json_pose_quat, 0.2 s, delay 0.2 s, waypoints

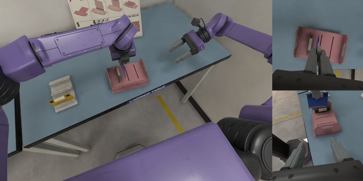R 480 -352 158, 4 82 -57, 100 -5 0, 64. L 520 -106 166, 32 -2 -95, -6 -100 0, 11. Base. Head -20 60. Camera 112 -23 615, 47 -17 -87, -34 -94 0
{"right": {"position": [0.480, -0.352, 0.158], "rotation": [0.318, -0.644, -0.610, -0.335], "gripper": 0.064}, "left": {"position": [0.520, -0.106, 0.166], "rotation": [0.006, 0.986, -0.031, 0.164], "gripper": 0.011}, "base": [0.000, 0.000, 0.000], "head": [-0.349, 1.052]}

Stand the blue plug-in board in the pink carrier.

{"left": {"position": [0.535, -0.122, 0.160], "rotation": [0.005, 0.985, -0.038, 0.168], "gripper": 0.000}, "base": [0.000, 0.000, 0.001]}
